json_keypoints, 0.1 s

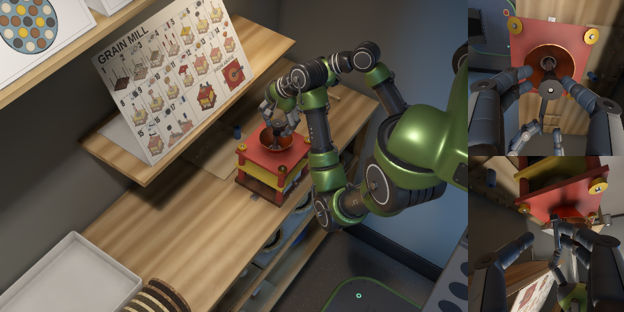R 512 -127 238, 26 72 -65, -94 35 0, 32, tips 0 -25 145, 12 24 146, -12 25 147. L 498 -3 246, 0 1 -100, 100 3 0, 37, tips 0 28 145, 12 -26 146, -12 -25 146. Base. Camera -57 991 1427, 38 -53 -76, -81 -59 1
{"right": {"points": [480.2, -212.6, 315.4, 536.5, -135.8, 237.8, 487.3, -117.5, 237.9], "thumb": [0.0, -24.8, 145.4], "index": [11.5, 24.0, 146.3], "middle": [-11.5, 25.4, 147.0]}, "left": {"points": [498.6, -4.3, 366.1, 526.7, -2.6, 246.0, 469.9, -4.2, 246.2], "thumb": [0.0, 28.4, 145.1], "index": [11.5, -25.7, 146.2], "middle": [-11.5, -25.2, 146.4]}, "base": [0.0, 0.0, 0.000]}

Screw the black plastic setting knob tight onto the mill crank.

{"right": {"points": [480.1, -216.7, 315.4, 535.3, -139.2, 238.1, 488.2, -121.7, 238.2], "thumb": [0.0, -24.7, 145.5], "index": [11.5, 23.8, 146.4], "middle": [-11.5, 22.3, 146.0]}, "left": {"points": [503.1, -14.2, 367.4, 531.1, -8.8, 248.2, 482.7, -18.3, 246.6], "thumb": [0.0, 20.4, 144.1], "index": [11.5, -26.1, 146.1], "middle": [-11.5, -25.3, 146.7]}, "base": [-0.1, -0.6, -0.002]}
